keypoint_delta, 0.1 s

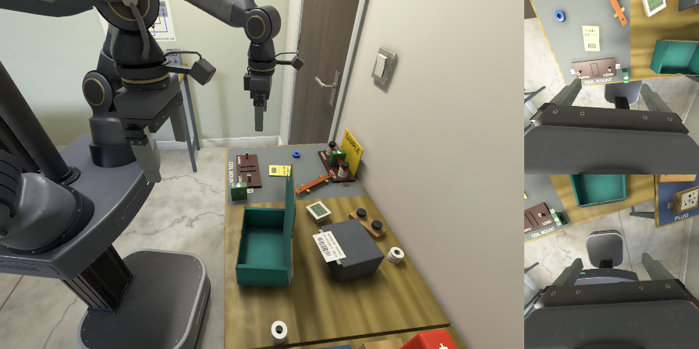R -161 246 350, 0 100 0, -10 0 -100, 110. L 2 313 630, 0 100 0, -10 0 -100, 110. Base. Camera 579, 1 64 77, 100 -1 0

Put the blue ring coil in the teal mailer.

R500500500501500499501500499 L500500500 B506481513
